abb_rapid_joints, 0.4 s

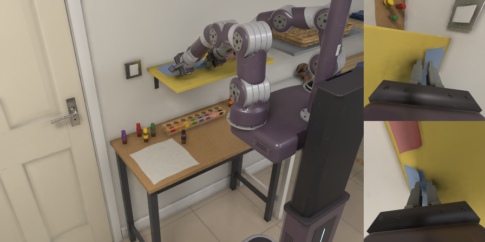R joints -17 8 81 41 -74 13 -5, 621 -67 372, 74 0 -67, -67 0 -74, 17. L joints -11 5 85 39 -62 9 -21, 624 113 372, 74 0 -68, 68 0 74, 17. Torso joints 900. Base. Camera -604 866 1027, 71 -45 -54, -55 -84 -2
T_ROB_R: MoveAbsJ [-17.1,8.0,80.6,41.1,-74.0,12.9,-4.6], vmax, fine, tool0;
T_ROB_R: g_MoveTo 17.2;
T_ROB_L: MoveAbsJ [-10.8,4.9,84.8,39.2,-62.3,8.9,-20.7], vmax, fine, tool0;
T_ROB_L: g_MoveTo 16.5;
Set_torso [899.5];
Set_base [0.0,0.0,0.0];

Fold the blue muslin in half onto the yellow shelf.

T_ROB_R: MoveAbsJ [-18.1,1.0,84.2,45.1,-74.0,13.7,-3.9], vmax, fine, tool0;
T_ROB_R: g_MoveTo 21.2;
T_ROB_L: MoveAbsJ [-11.5,-2.6,88.3,44.2,-62.1,9.5,-20.5], vmax, fine, tool0;
T_ROB_L: g_MoveTo 21.5;
Set_base [0.0,-0.1,0.0];
